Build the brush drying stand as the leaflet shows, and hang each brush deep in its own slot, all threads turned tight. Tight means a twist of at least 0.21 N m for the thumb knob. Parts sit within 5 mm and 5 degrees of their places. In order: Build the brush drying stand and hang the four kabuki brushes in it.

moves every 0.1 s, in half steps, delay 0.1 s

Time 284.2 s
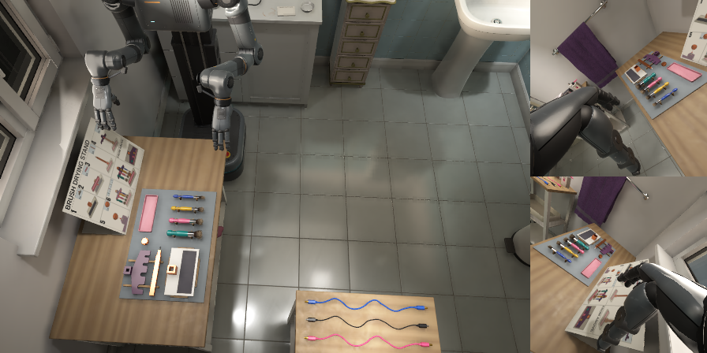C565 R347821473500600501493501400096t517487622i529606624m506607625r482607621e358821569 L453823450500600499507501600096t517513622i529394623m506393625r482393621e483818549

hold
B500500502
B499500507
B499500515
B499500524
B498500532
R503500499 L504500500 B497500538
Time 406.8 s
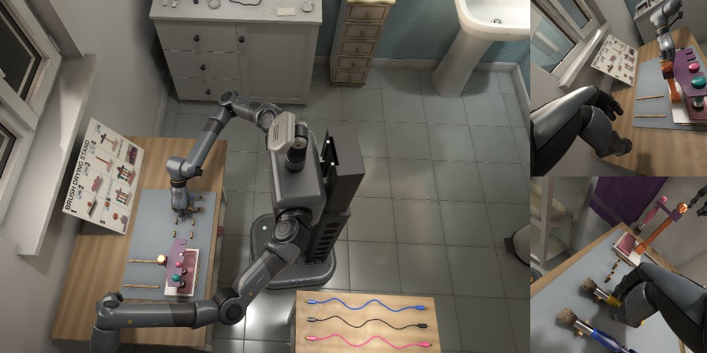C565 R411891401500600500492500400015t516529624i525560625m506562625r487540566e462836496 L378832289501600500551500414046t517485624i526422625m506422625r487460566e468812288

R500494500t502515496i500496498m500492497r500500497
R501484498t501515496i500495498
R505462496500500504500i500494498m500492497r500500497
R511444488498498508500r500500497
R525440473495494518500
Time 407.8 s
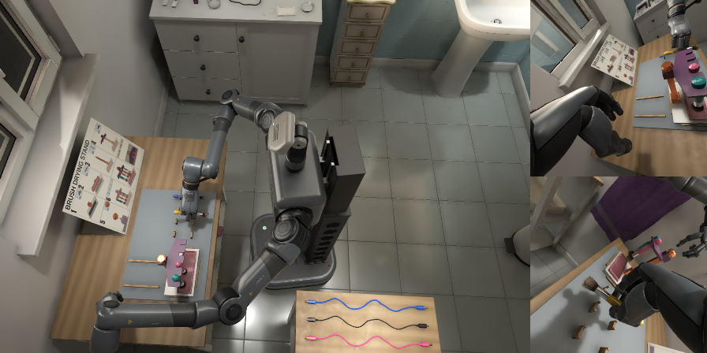C565 R420875389475597493500493400012t517532624i525560625m506561625r487540559e464836498 L378832289501600500551500414046t517485624i526422625m506422625r487460566e468812288

R540486449490488534500r500501499
R540486449490490534500
R538486450492490534500
R537486452492488534500r500501499
R530488455490488534500
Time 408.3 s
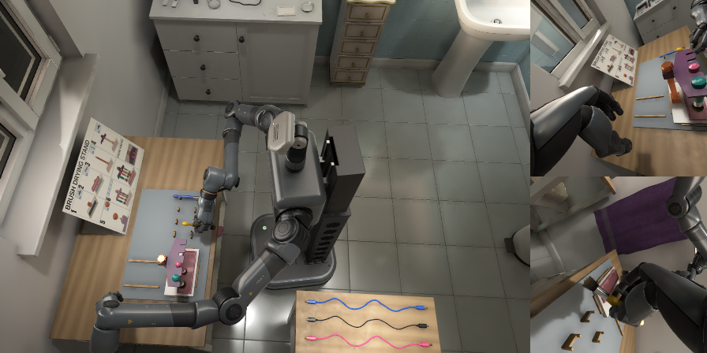C565 R430871374447583482514488402012t517532624i525560625m506561625r487541558e468848492 L378831289501600500551500414046t517485624i526422625m506422625r487460566e468812288

R525490457491490532500
R520492456492490534500
R516492456492490534500
R512494459490488534500
R507494460491488532500
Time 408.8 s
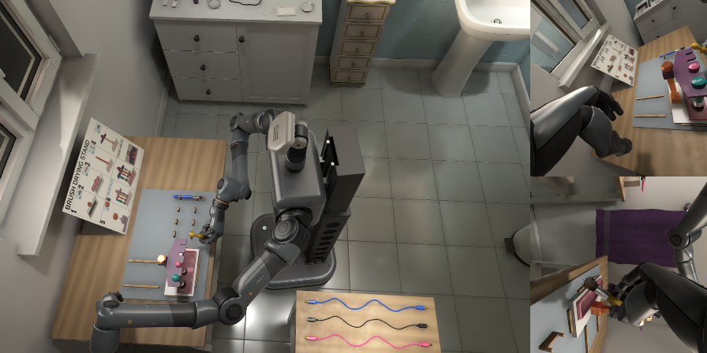C565 R436867360425558469530488405012t517532624i525560625m506561625r487542557e472858484 L378831289501600500551500414046t517485624i526422625m506422625r487460566e468812288

R501494462492490534500
R497496461492490534500
R493498464491488532500
R488498465491488532500
R480500466490490534500
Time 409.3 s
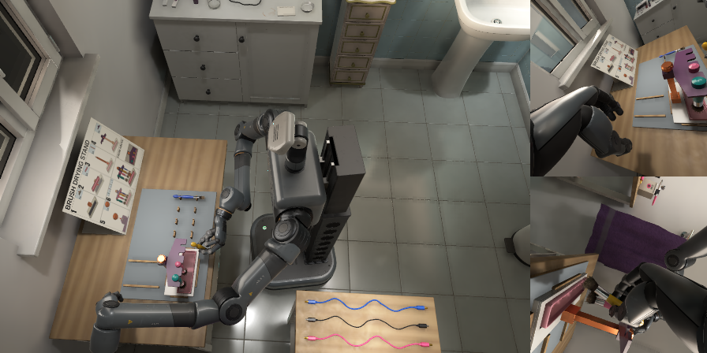C565 R435865349415530457543492410012t517532624i525560625m506561625r487542557e477864477 L378832289501600500551500414046t517485624i526422625m506422625r487460566e468812288

R477500468490490534500
R478502474493490528500
R480502479494492522500
R483500486496494516500
R487500490498496512500
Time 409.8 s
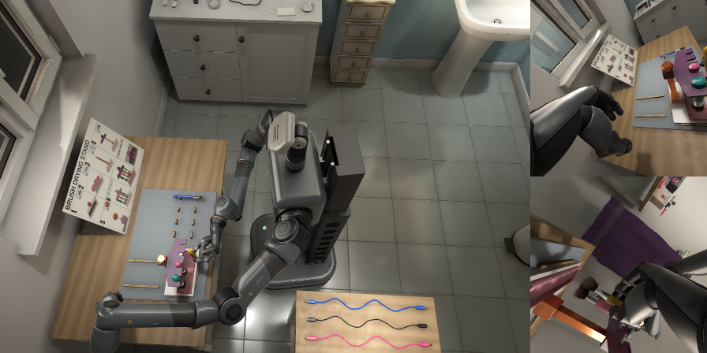C565 R429865342414506449551499414012t517532624i525560625m506561625r487542557e484870470 L378832289501600500551500414046t517485624i526422625m506422625r487460566e468812288

R493500496
hold
hold
R491498500499500502500
R481498501
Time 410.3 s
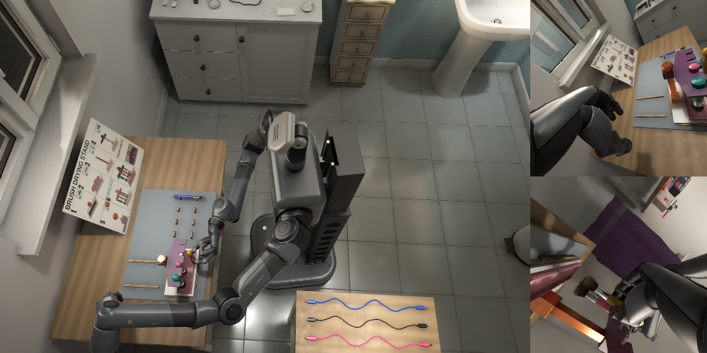C565 R427865340415500447553501415012t517532624i525560625m506561625r487542557e485871468 L378831289501600500551500414046t517485624i526422625m506422625r487460566e468812288

R474498501
R471500502
R474500501
R480500503
R485500503
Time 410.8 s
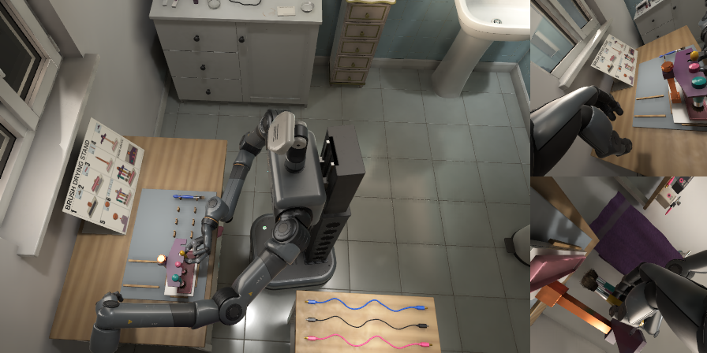C565 R420864341415499447553501415012t517532624i525560625m506561625r487542557e482870467 L378832289501600500551500414046t517485624i526422625m506422625r487460566e468812288

R490502501
R495502501
Rt500509497i500495498m500494497r500501500
R500502500t500503499i500498499m500498499
Rt500499500i500501500m500501500r500499500
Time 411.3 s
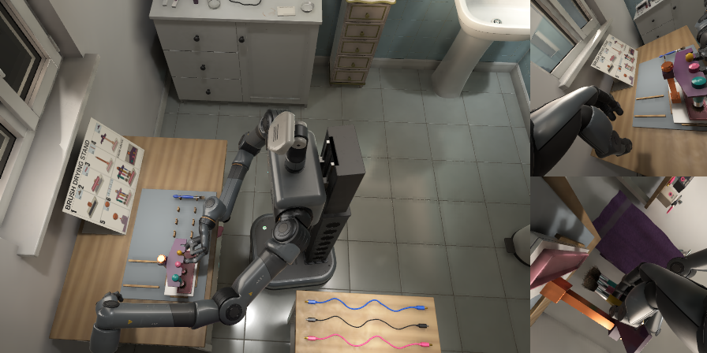C565 R418865341415499447553501415012t516532624i525560624m506561625r486542557e481870466 L378832289501600500551500414046t517485624i526422625m506422625r487460566e468812288

Rt500499500i500502500m500502500r500499500
Rt500499500i500503500m500502500
Rt500498500i500503500m500502500
R502500501t500495500i500505500m500505500r500500502
R507500504t500496500r500499505
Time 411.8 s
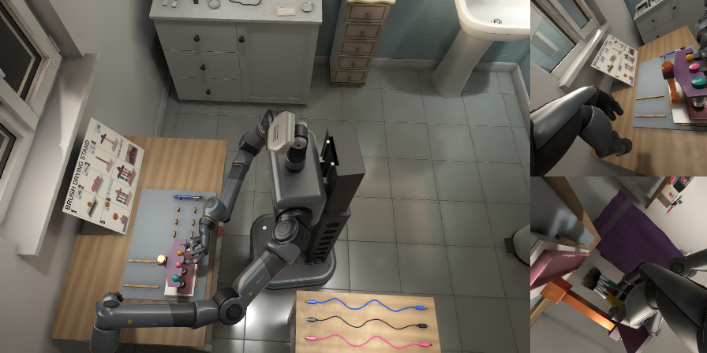C565 R418865341415500447553501415018t516529624i525564624m506564625r487542557e481870466 L378832289501600500551500414046t517485624i526422625m506422625r487460566e468812288

R513500510r500499507
R529500519501500498500r500499506
R541500528501502494500r500500505
R535502543504506484500r500500503
R519502555507510472500i500501501r500500502
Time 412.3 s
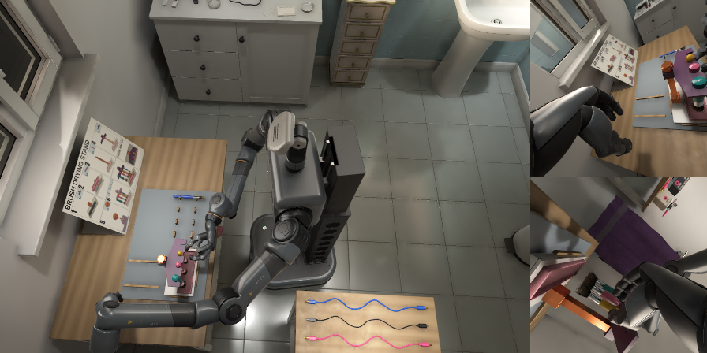C565 R425865346415503448552499415025t516526624i525567624m506568625r487540565e484870471 L378832289501600500551500414046t517485624i526422625m506422625r487460566e468812288

R502502557508510466500
R493504553509510464500i500501500
R487504550509510464500
R486502552510512466500
R486502552510512466500
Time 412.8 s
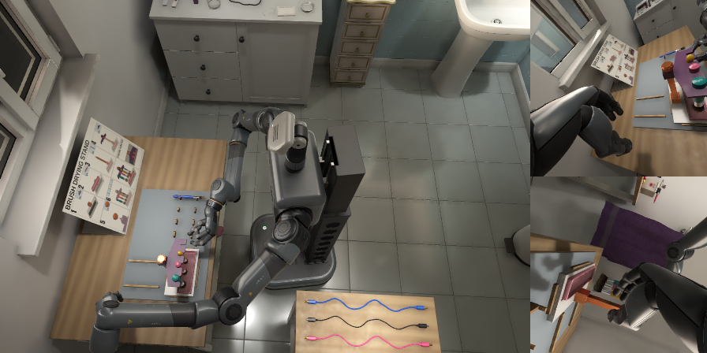C565 R425867360416532457543492410025t516526624i525568625m506568625r487540566e475857487 L378832289501600500551500414046t517485624i526422625m506422625r487460566e468812288

R485504551508510466500
R485504551508510466500
R485502551510512466500
R485502551511512465500
R485504551509510464500
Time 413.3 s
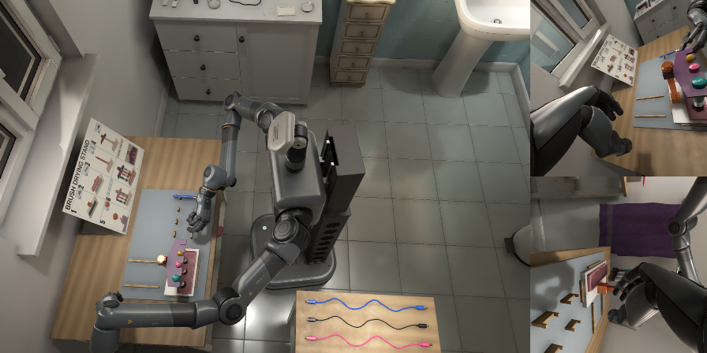C565 R421869376428563471528487405026t516526624i525568625m506568625r487540566e468841498 L378832289501600500551500414046t517485624i526422625m506422625r487460566e468812288

R485504551508510466500
R485504551510510466500
R483506550511512465500
R483506550509512464500
R483506550508510466500
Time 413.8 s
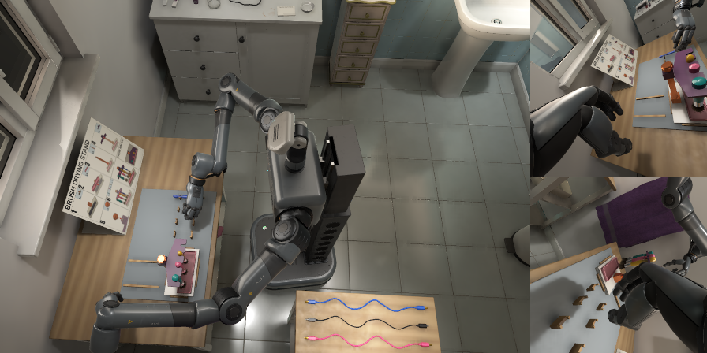C565 R418871391451585483513488402026t516526624i525568625m506568625r487540566e464820506 L378831289501600500551500414046t517485624i526422625m506422625r487460566e468812288

R482506552510510466500
R484506553511512465500
R482506552509512464500
R482508552509510464500
R483514550510510466500
